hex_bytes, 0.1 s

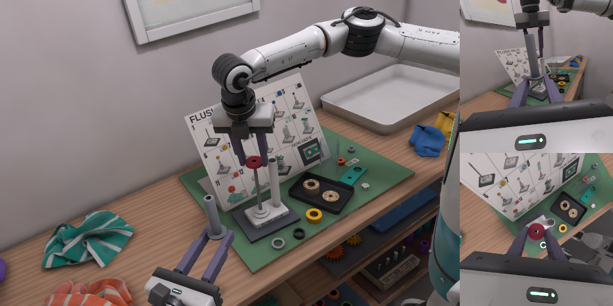R -12 461 654, 6 97 25, 97 0 -25, 45. L -103 506 464, 42 0 91, 91 0 -42, 39. Base. Camera 682, -9 55 83, 99 15 0

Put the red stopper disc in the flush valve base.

7E17FF830800800800ADA800800800800800800C62800800800
